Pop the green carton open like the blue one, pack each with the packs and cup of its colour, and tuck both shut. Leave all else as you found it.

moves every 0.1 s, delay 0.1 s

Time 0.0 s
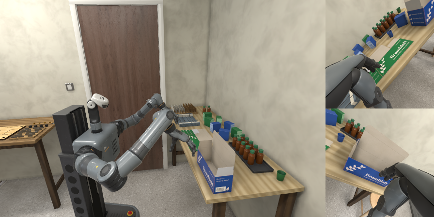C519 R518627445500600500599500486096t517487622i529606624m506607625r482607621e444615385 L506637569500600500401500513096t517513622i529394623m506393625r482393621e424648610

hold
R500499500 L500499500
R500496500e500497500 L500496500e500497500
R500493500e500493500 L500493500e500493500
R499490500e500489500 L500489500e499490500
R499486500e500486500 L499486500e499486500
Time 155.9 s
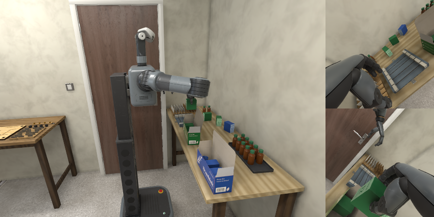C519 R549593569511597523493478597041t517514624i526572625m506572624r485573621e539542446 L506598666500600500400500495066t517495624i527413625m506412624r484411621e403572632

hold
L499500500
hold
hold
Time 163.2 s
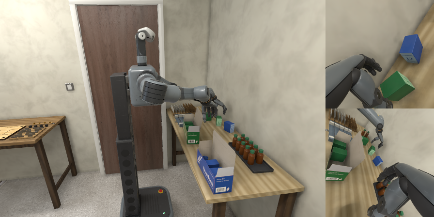C519 R565601495508600500563495577066t517505624i527588625m506588625r484588621e486537412 L626641625501599511402499521077t517500624i528407625m506406624r483407621e514579624

R494504453499515501500e453529497 L504503497
R490502447499516501500e448526501 L501500499
R486500445499516502500e448520505 L500498499
R483500446499515502500e450513508 L499500499
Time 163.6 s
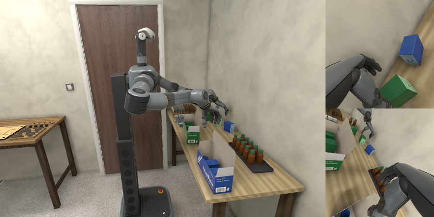C519 R562603476506600499578496563066t517505624i527588625m506588625r484588621e466548411 L629643624503599512403500523077t517500624i528407625m506406624r483407621e517579621

R481498448500515502500e452509511
R480496451500514502500e456514515
R478495452500513502500e458526521
R476494452501512502500e464538527
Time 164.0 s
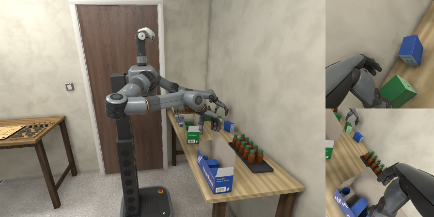C519 R554602453504600498590498544066t517505624i527588625m506588625r484588621e445554417 L629643624503599512403500523077t517500624i528407625m506406624r483407621e517579621

R474493453501512502500e471540530
R476493459501510502500e480532526
R480494468501508502500e489524520
R487496480501505502500e495515512
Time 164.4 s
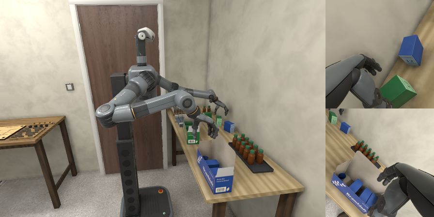C519 R542599433501600499596499527066t517505624i527588625m506588625r484588621e431569429 L629643624503599512403500523077t517500624i528407625m506406624r483407621e517579621

R495499493500502501500
hold
hold
hold
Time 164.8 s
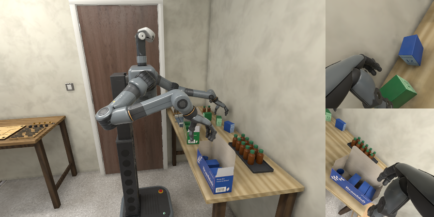C519 R539598428500600500597500522066t517505624i527588625m506588625r484588621e430572432 L629643624503599512403500523077t517500624i528407625m506406624r483407621e517579621

R500500500
hold
L500500501
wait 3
L496508498500499500500t500495500i499506500m500506500r501506500
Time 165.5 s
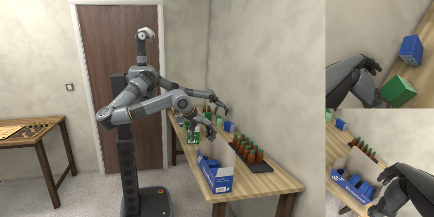C519 R539598428500600500597500523066t517505624i527588625m506588625r484588621e430572432 L629643624503599512403500523077t517500624i528407625m506406624r483407621e517579621

L492516496500498500500t500490500i499511500m500511500r501512500
L493519496t500489500i499512500m500512500r501513500
L497517498500499500500t500489500i499512500m500512500r501512500
L499517499t500490500i499512500m500512500r501512500
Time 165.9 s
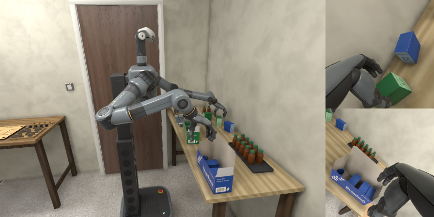C519 R539598428500600500597500523066t517505624i527588625m506588625r484588621e430572432 L627648623503599512402500521059t517492624i527417625m506416625r484417621e515581621

L500515500t500491500i499512500m500512500r501512500
L500509500t500502500i500500499m500501500r500505500
Lt501495499i500500499r500501500
Lt501487498i500502499m500498499r500501500
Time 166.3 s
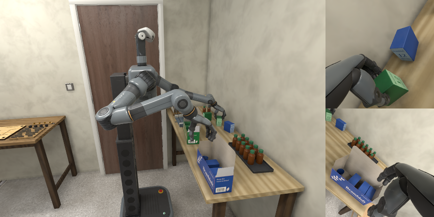C519 R539598428500600500597500523066t517505624i527588625m506588625r484588621e430572432 L627653623503599512402500521043t516487624i526427625m506427625r485429621e517581617

Lt501485498i499507499m500502499r500503499
hold
Lt501485498i499511499m500506499
L500500500
L499492501t501484498
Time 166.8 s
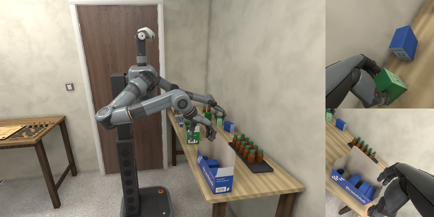C519 R539598428500600500597500523066t517505624i527588625m506588625r484588621e430572432 L626654623503599512402500521041t517484623i526427624m506427624r485428621e517581617

L499481500m500503499
L497466498499502500500
L493454495499504500500
L487450492499507500500
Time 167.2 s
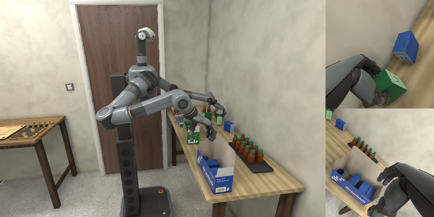C519 R539598428500600500597500523066t517505624i527588625m506588625r484588621e430572432 L626646622503599512402500522041t517484624i526427625m506427624r485428621e514582622

L482451488499509500500
L477454485498511501500
L473457484498513501500
L470460483498515501500e482493524
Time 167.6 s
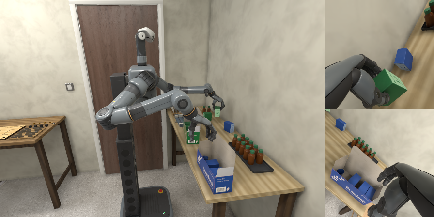C519 R539598428500600500597500523066t517505624i527588625m506588625r484588621e430572432 L618626618504599510406500534041t517484624i526427625m506427624r485428621e506582633

L467462482497515501500
L464464481497515501500
L462466481498516501500
L461468481498517500500
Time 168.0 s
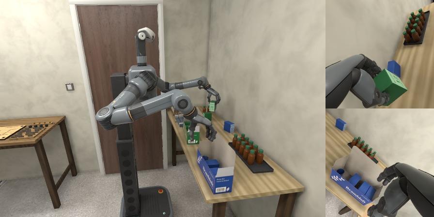C519 R539598428500600500597500523066t517505624i527588625m506588625r484588621e430572432 L604609610506600506416501554041t517484624i526427625m506427624r485428621e498580643

L460470480497518500500
L459474480497518501500
L458476479498518500500
L457479478498518500500
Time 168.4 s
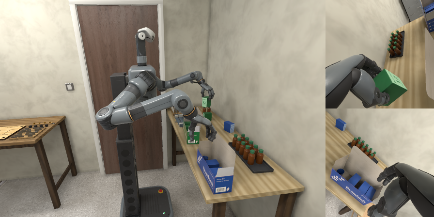C519 R539598428500600500597500523066t517505624i527588625m506588625r484588621e430572432 L587597602507600502432503573041t517484624i526427625m506427624r485428621e490578650

L457483478499518500500
L457488476499519499500
L458494475499519499500
L459502472499518500500
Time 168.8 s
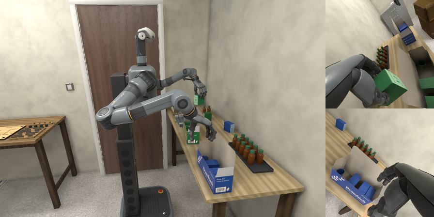C519 R539598428500600500597500523066t517505624i527588625m506588625r484588621e430572432 L568590592509600499454505589041t517484624i526427625m506427624r485428621e482577653

L462509469500518499500
L468519467501517499500
L475528466501515499500t500484498i499510498r500502500
L484535466502512499500
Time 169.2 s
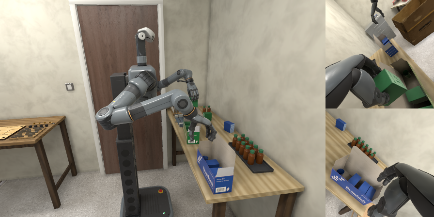C519 R539598428500600500597500523066t517505624i527588625m506588625r484588621e430572432 L552594580510599497479505598041t517484624i526427625m506427624r485428621e478580653

R500500500 L491539468502509499500
L497541470502507499500
L501542473502506499500
L504536479501504499500
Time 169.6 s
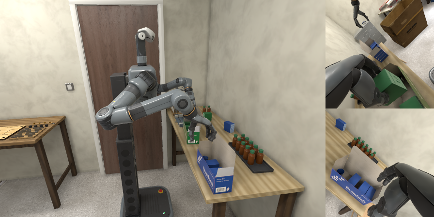C519 R539598428500600500597500523066t517505624i527588625m506588625r484588621e430572432 L547611566511599499494502600041t516484624i526427625m506427624r485428621e480585648

L505528485501503499500e505513486
L503515492
L501505497
hold
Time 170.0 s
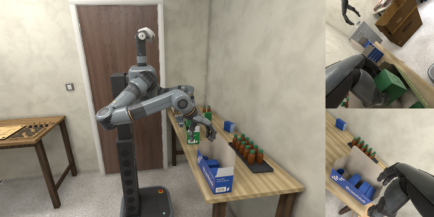C519 R539598428500600500597500523066t517505624i527588625m506588625r484588621e430572432 L549624559512599500499500600041t516484624i526427625m506427624r485428621e482591642

hold
L502511500
L503524500500501500500
L502532499
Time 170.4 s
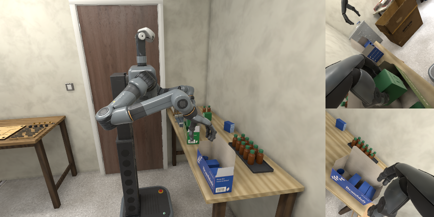C519 R539598428500600500597500523066t517505624i527588625m506588625r484588621e430572432 L549626559512599500499500600041t516484624i526427625m506427624r485428621e482591642

L501534500
L500533504
L499528509
L499517515
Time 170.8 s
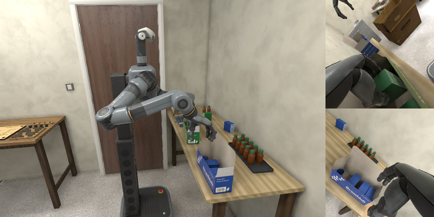C519 R539598428500600500597500523066t517505624i527588625m506588625r484588621e430572432 L550640559512599500500500600041t516484624i526427625m506427624r485428621e480594640

L499507520
L499502522
L499500520t502484498
L500499513
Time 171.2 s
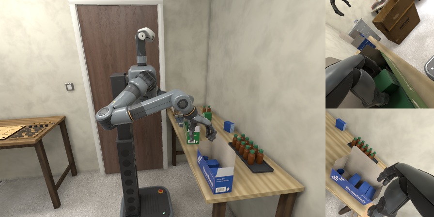C519 R539598428500600500597500523066t517505624i527588625m506588625r484588621e430572432 L549645567512599500500500600041t516484624i526427625m506427624r485428621e476592643

L500499503
L500499492
L501499484
L501503480
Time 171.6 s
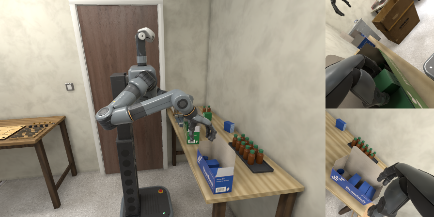C519 R539598428500600500597500523066t517505624i527588625m506588625r484588621e430572432 L550645569512599500500500600041t516484624i526427625m506427624r485428621e475591644

L501508479
L500514482
L500516485
L500511484
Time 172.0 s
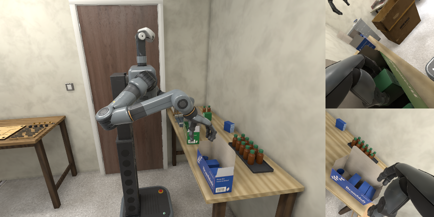C519 R539598428500600500597500523066t517505624i527588625m506588625r484588621e430572432 L550649560512599500500500600041t516484624i526427625m506427624r485428621e478595639

L500504482
L500500481
L500500482
L500499489
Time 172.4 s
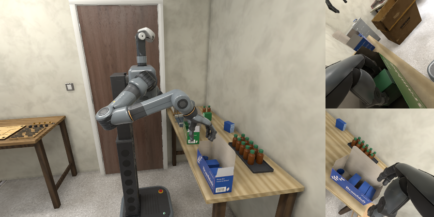C519 R539598428500600500597500523066t517505624i527588625m506588625r484588621e430572432 L550652553512599500500500600041t516484624i526427625m506427624r485428621e480598634

L500499498
L499500511
L499500521
L499500525
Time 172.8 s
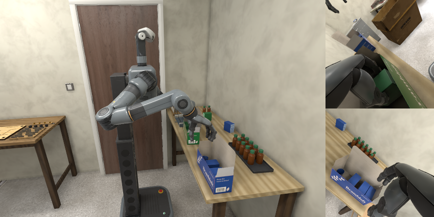C519 R539598428500600500597500523066t517505624i527588625m506588625r484588621e430572432 L550652552512599500500500600041t516484624i526427625m506427624r485428621e481598634

L500500525
L499504519
L499507511
L500506505
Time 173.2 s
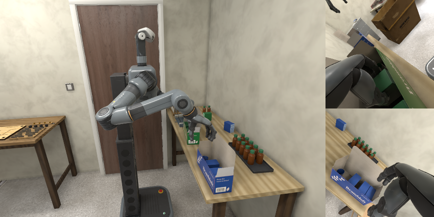C519 R539598428500600500597500523066t517505624i527588625m506588625r484588621e430572432 L550653562512599500500500600041t516484624i526427625m506427624r485428621e477595639

hold
hold
hold
Lt502488498i499508498m500502500r500502500
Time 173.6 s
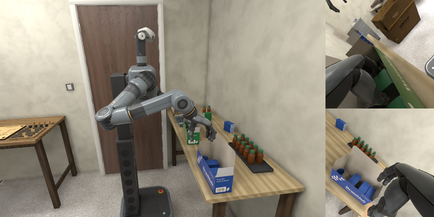C519 R539598427500600500597500523066t517505624i527588625m506588625r484588621e430572432 L550654562512599500500500600041t516484624i526427625m506427624r485428621e477595640

L499500501t501496500i500503500m500501500r500501500
L499493501t500501500i500499500m500499500r500499500e498501500
L499483501t500501500i500499500m500499500
L500471500t500501500i500498500m500498500r500498500
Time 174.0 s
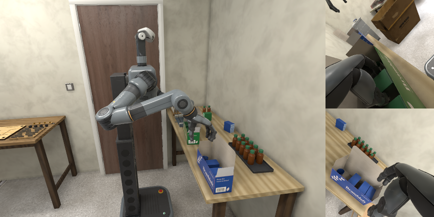C519 R539598428500600500597500523066t517505624i527588625m506588625r484588621e430572432 L550653563512599500500500600043t517486624i526426625m506426625r485427621e477595640

L500465500500499500500t500502500i500498500m500497500r500497500
L497464506501494500500t500505500i501493500m500494500r499493500
L494467514501488500500t500509500i501489500m500489500r499488500
L493471523500484500500t500507500i501489500m500490500r499488500
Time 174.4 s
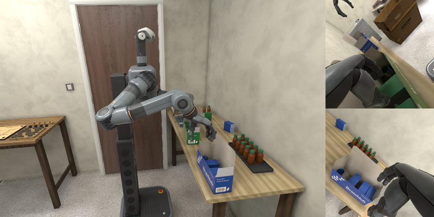C519 R539598428500600500597500523066t517505624i527588625m506588625r484588621e430572432 L549639564512599501496499600049t517488624i526423625m506422625r485423621e476592643

L493475531500482500500m500493500
L493478536500481500500
L494480540500481500500e465486513
L494483543500481500500
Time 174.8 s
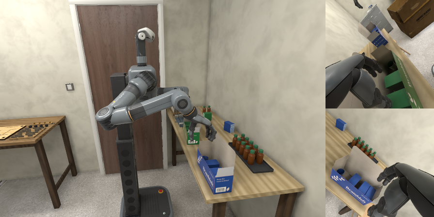C519 R539598428500600500597500523066t517505624i527588625m506588625r484588621e430572432 L546627577512599504470500595067t517495624i527412625m506412625r484412621e465587651

L493486546500482500500t500499500
L492487548500482500500
L491488549499481500500e461484503
L489488550499481500500e460487497
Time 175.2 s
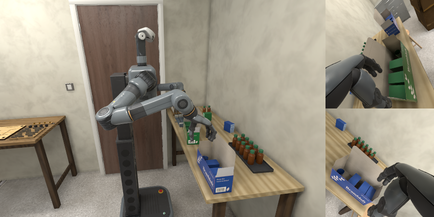C519 R539598428500600500597500523066t517505624i527588625m506588625r484588621e430572432 L543620597511599507445500583066t517495624i527412625m506412625r484411621e448579655

L487489550499481501500e461489494
L485489550499482501500e463491490
L484490549498482501500
L481490548498481501500
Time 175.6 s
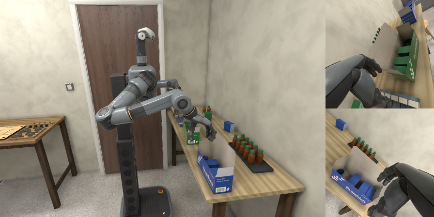C519 R539598428500600500597500523066t517505624i527588625m506588625r484588621e430572432 L538615619508599507424502564066t517495624i527412625m506412625r484411621e431574653

L479490547498481501500
L476488545498481501500
L474488543498482502500
L472487540498482502500
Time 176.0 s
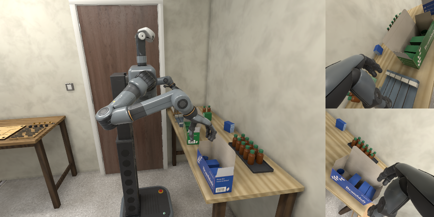C519 R539598428500600500597500523066t517505624i527588625m506588625r484588621e430572432 L529610639506600505408504540066t517495624i527412625m506412625r484411621e416572646

L470486538498481502500
L468485536498481502500
L467485533498482502500
L471487527498485502500
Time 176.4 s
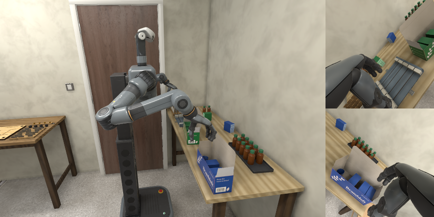C519 R539598428500600500597500523066t517505624i527588625m506588625r484588621e430572432 L516603656503600502401502513066t517495624i527412625m506412625r484411621e406572637

L478489520498489502500
L488494511499494502500
L496498504500498501500
hold
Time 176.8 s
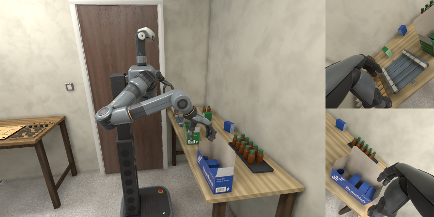C519 R539598428500600500597500523066t517505624i527588625m506588625r484588621e430572432 L506598665500600500400500496066t517495624i527412625m506412625r484411621e402571632

L501500500
hold
hold
B504500501
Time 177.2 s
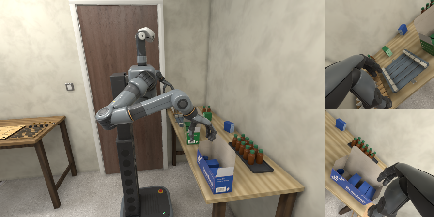C519 R539598428500600500597500523066t517505624i527588625m506588625r484588621e430572432 L506598666500600500400500495066t517495624i527412625m506412625r484411621e402571632

B517500501
B532500500
B542500500
B543500500
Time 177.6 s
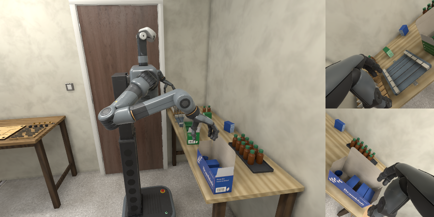C519 R544597428501600500597499523066t517505624i527588625m506588625r484588621e437572433 L511598666501600500400501495066t517495624i527412625m506412625r484411621e409571633

B535500500
B518500500
hold
hold
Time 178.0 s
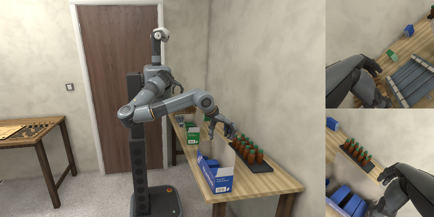C519 R563598431499600499597501523066t517505624i527588625m506588625r484588621e452572435 L530599669499600500400499495066t517495624i527412625m506412625r484411621e423571635

hold
hold
hold
hold
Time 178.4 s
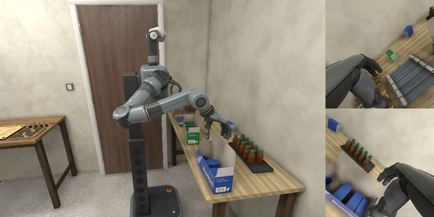C519 R559597431501600500597500523066t517505624i527588625m506588625r484588621e451572435 L525598668500600500400500495066t517495624i527412625m506412625r484411621e423571635

hold
hold
hold
R510497509500500501500t500498500i500502500m500502500r500502500
